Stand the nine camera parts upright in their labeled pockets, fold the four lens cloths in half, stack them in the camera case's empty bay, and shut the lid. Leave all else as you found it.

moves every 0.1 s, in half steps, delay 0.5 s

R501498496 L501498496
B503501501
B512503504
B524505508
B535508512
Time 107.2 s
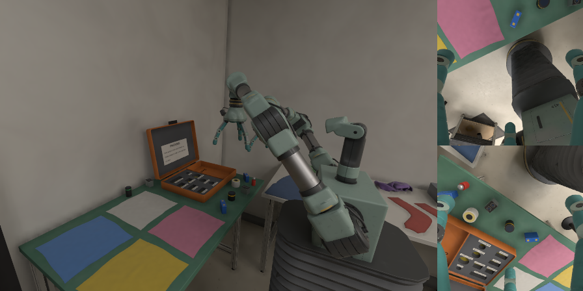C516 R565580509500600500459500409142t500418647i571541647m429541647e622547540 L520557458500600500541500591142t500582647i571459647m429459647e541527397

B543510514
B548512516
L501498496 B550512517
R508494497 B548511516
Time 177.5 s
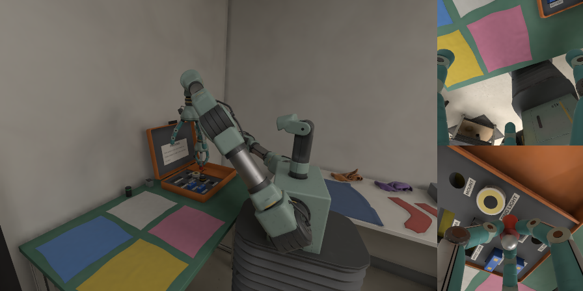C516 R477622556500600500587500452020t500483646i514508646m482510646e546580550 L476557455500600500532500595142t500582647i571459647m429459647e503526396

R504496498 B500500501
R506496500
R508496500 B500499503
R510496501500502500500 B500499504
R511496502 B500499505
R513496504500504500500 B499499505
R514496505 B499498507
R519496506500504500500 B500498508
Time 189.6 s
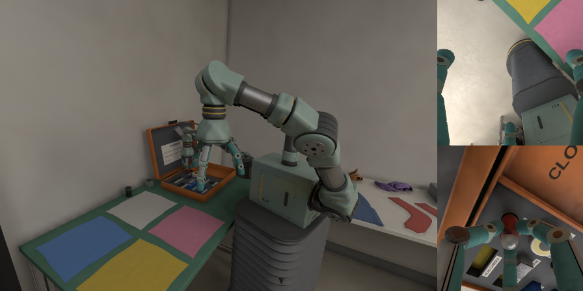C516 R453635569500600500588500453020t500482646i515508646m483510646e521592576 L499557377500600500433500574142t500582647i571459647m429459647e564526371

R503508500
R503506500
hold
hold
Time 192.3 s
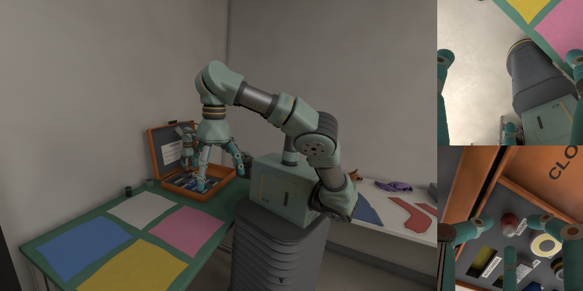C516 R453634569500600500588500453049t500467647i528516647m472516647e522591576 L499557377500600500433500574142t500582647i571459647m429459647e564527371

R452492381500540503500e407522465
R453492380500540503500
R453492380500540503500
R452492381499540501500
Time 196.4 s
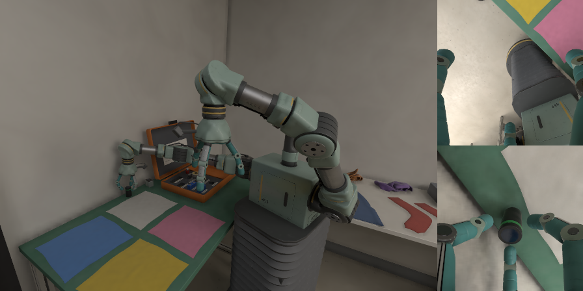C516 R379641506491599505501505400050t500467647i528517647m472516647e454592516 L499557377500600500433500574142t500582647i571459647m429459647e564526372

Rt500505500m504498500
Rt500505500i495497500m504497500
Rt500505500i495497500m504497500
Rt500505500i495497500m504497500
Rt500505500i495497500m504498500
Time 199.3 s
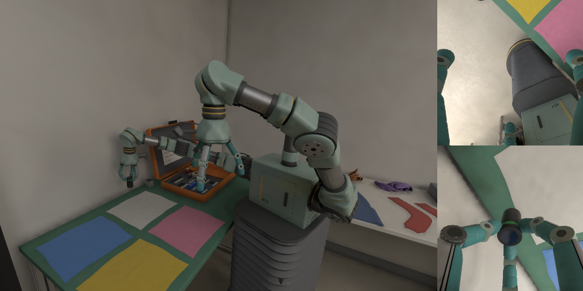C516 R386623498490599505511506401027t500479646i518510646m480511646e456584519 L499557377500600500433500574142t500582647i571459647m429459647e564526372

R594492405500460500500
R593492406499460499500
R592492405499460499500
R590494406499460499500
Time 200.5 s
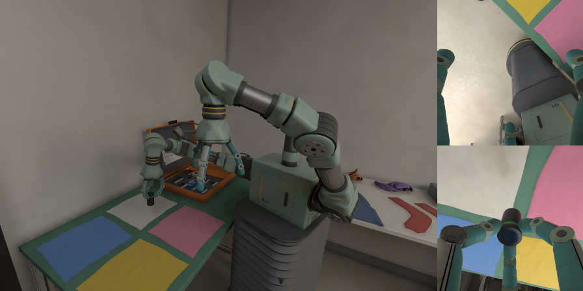C516 R430620452490599497571505430027t500479646i518510646m480511646e455584518 L499557377500600500433500574142t500582647i571459647m429459647e564526372

R504496498499500499500
R503496500
hold
hold
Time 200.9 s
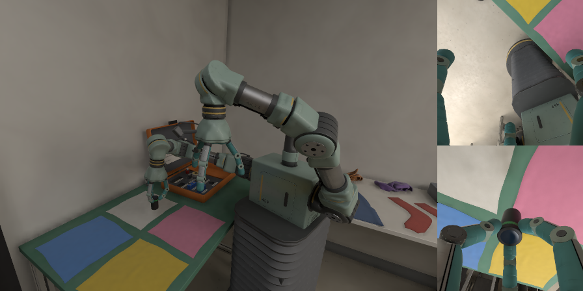C516 R435619445490599497577506436027t500479646i518510646m480511646e453583513 L499557377500600500433500574142t500582647i571459647m429459647e564526372

B500502495
B498506481
B497512462
B496517447
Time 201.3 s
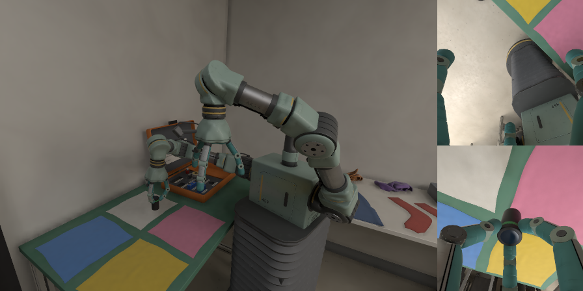C516 R436619445491599496578505437027t500479646i518510646m480511646e453583512 L499557377500600500433500574142t500582647i571459647m429459647e564526372

B495519441
B495518444
B496514455
B498508473
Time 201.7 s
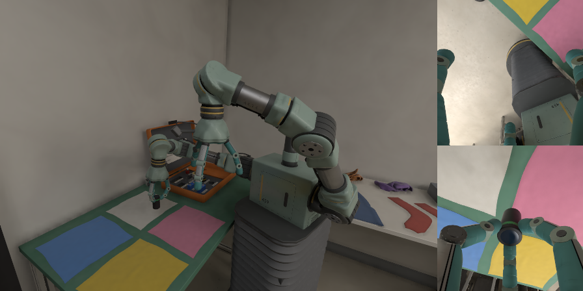C516 R437620449491600497575505434027t500479646i518510646m480511646e455583514 L497557379500600500436500577142t500582647i571459647m429459647e563526372

B500503488
B501500488
B500500477
B499501462
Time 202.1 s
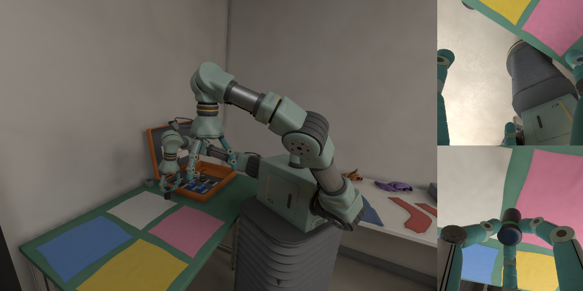C516 R446619468490599498564505423027t500479646i518510646m480511646e473583530 L494556389500600500449500586142t500582647i571459647m429459647e557526371

B499501450
B500502439
B500502431
B499502425
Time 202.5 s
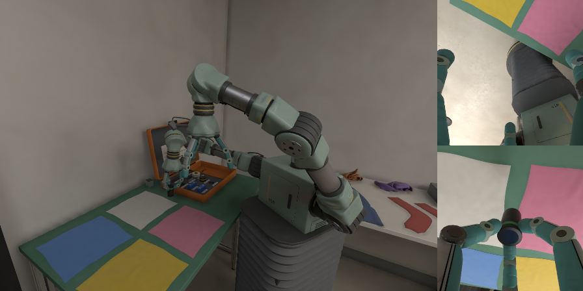C516 R447620474490600499560505420027t500479646i518510646m480511646e479583535 L491557393500600500453500588142t500582647i571459647m429459647e553527373

B499501422
Ri486493493m513492494 B500502421
B500502421
B499502425
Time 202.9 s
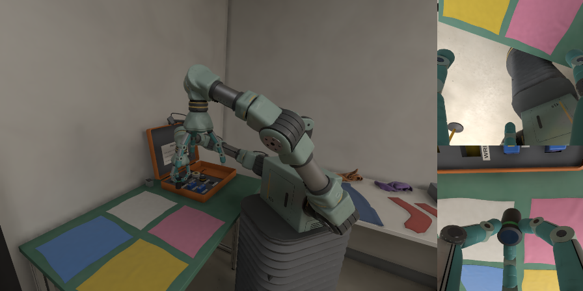C516 R454619496490599500547505412027t500479646i518510646m480511646e493583549 L486556409500600500467500595142t500582647i571459647m429459647e544526378

B499502431
B500502440
B500501449
B500500461
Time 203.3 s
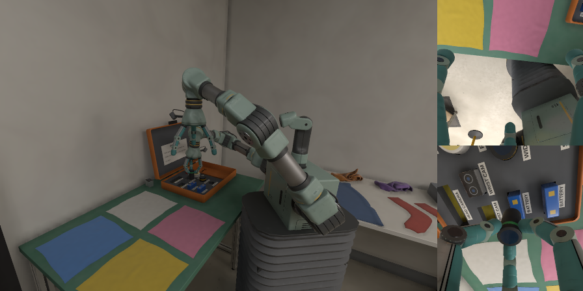C516 R466620521490599502529505404027t500479646i518510646m480511646e519583568 L480557430500600500487500599142t500582647i571459647m429459647e531526389

B500500474
B500500488
hold
hold
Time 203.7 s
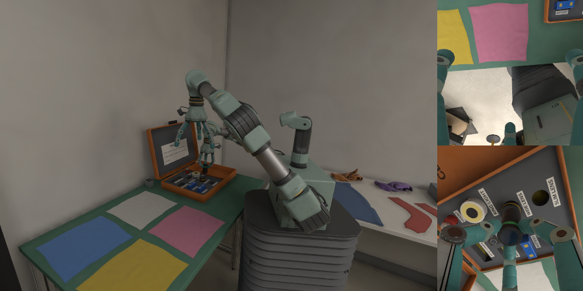C516 R485619544490599504509505401027t500479646i518510646m480511646e545583579 L480557452500600500507500600142t500582647i571459647m429459647e521526402

hold
hold
hold
R504498490
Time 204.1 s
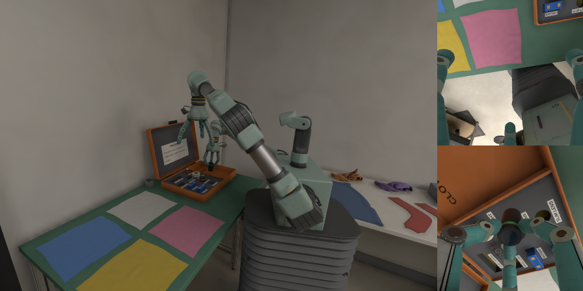C516 R493620553491599505501505400027t500479646i518510646m480511646e557583583 L481557462500600500515500599142t500582647i571459647m429459647e518527408

R505498480
R507500466
R508502456497500500500
R509506443
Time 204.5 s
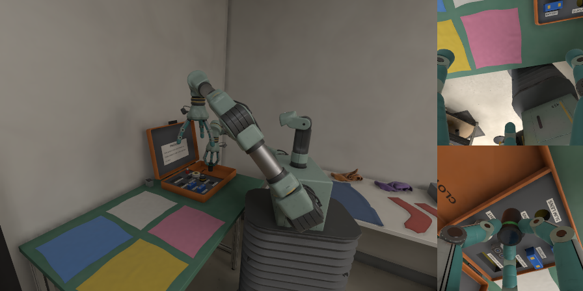C516 R493619553491599505501505400027t500479646i518510646m480511646e556583583 L481557461500600500515500599142t500582647i571459647m429459647e518526408

R512508435496500499500
R512518435496500499500
R511528442
R507538460
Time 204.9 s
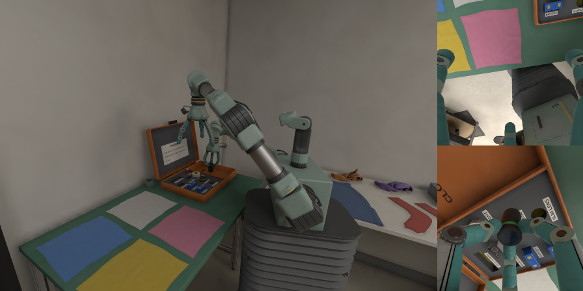C516 R494620550491599505501505400027t500479646i518510646m480511646e556583583 L481557461500600500515500599142t500582647i571459647m429459647e518526408

R505540477
R503534491
R503526497
hold
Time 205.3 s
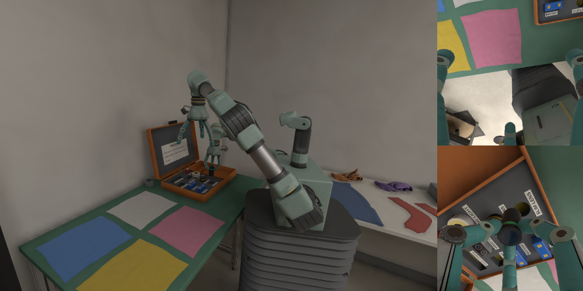C516 R495622539491600503501503400027t500479646i518510646m480511646e552585581 L481557461500600500515500599142t500582647i571459647m429459647e518526408

hold
hold
hold
R503498497
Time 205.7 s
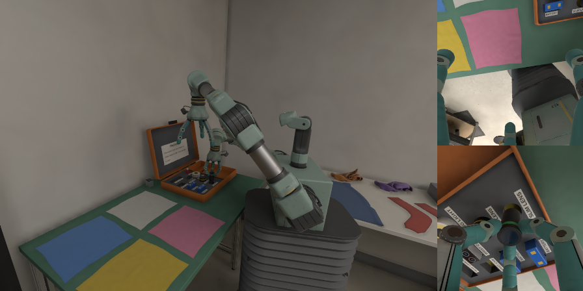C516 R496629536491600502501502400027t500479646i518510646m480511646e550589581 L481557461500600500515500599142t500582647i571459647m429459647e518526408

R501500496503500500500
R501502496504500501500
R501500496506500500500
R501500496
R501500496
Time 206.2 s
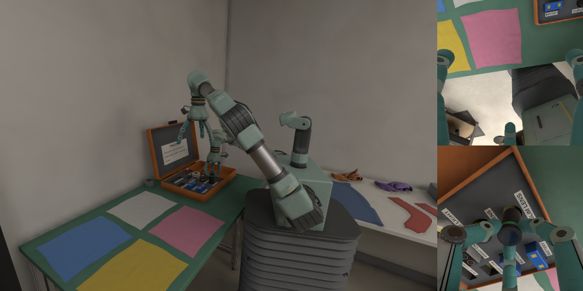C516 R496631536491600502501502400027t500479646i518510646m480511646e550590581 L481557461500600500515500599142t500582647i571459647m429459647e518526408

R503502497
R503504497
R503506497
R503510497
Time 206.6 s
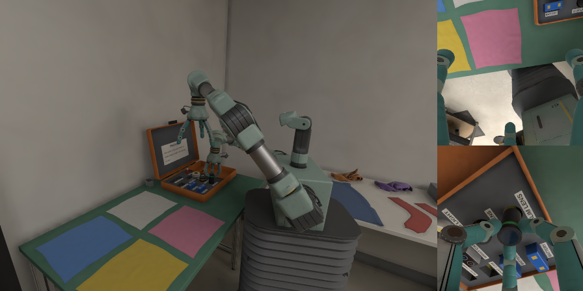C516 R496631536491600504501504400027t500479646i518510646m480511646e549590580 L481557461500600500515500599142t500582647i571459647m429459647e518526408

R501512499
R501514499
R501514499
R503512497
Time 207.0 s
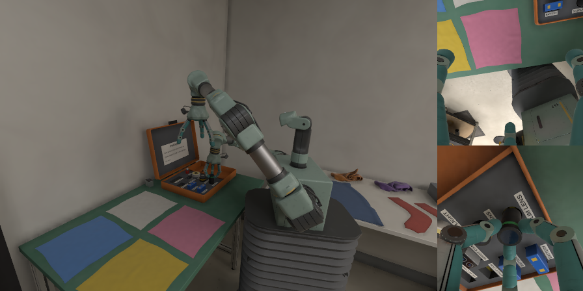C516 R496632535492600504501505400027t500479646i518510646m480511646e549591580 L481557461500600500515500599142t500582647i571459647m429459647e518526408

R503510497
R503506497
R501504499
R501502499i487492493m513493494
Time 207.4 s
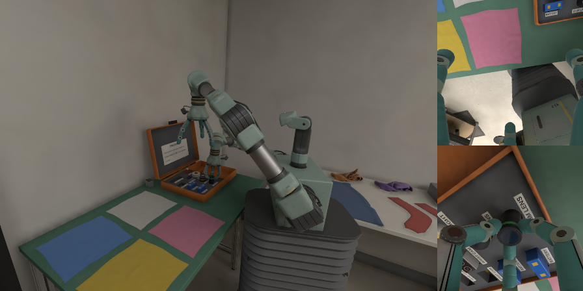C516 R496635535492600504501505400027t500479646i518510646m480511646e549592580 L481557461500600500515500599142t500582647i571459647m429459647e518526408

hold
hold
Rt500508497i490494495m510495496
Rt500503499i496498499m504498499
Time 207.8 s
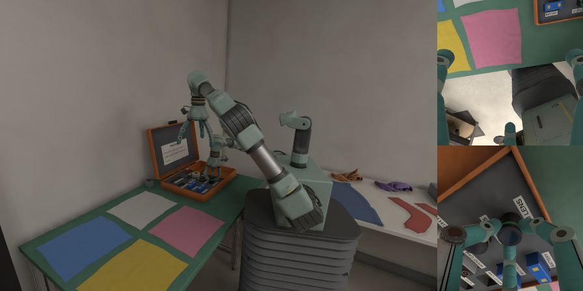C516 R496637535492600504501505400027t500479646i518510646m480511646e549593581 L481557461500600500515500599142t500582647i571459647m429459647e518526408

Rt500499500i501500500m499500500
Rt500498500i502501500m498501500
Rt500497500i503502500m497501500
Rt500496500i503502500m497502500
Rt500494500i506504500m495503500
Rm497502500
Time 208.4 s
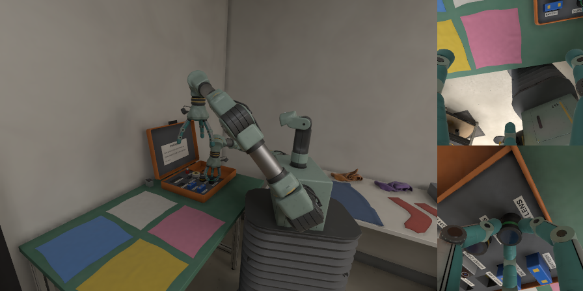C516 R496638535492600504501505400029t500478646i519510647m479511647e549594581 L481557461500600500515500599142t500582647i571459647m429459647e518526408

hold
Rm500501500
hold
hold
R503488497t500494500i505503500m495503500
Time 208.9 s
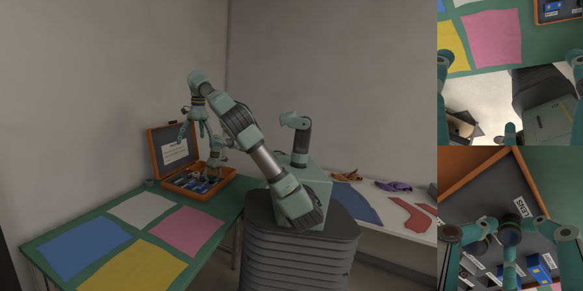C516 R496638535492600504501505400038t500473646i522513647m476513647e549594581 L481557461500600500515500599142t500582647i571459647m429459647e518526408

R503478497
R501464496
R500454497
R501446499
R501446499
R503460497
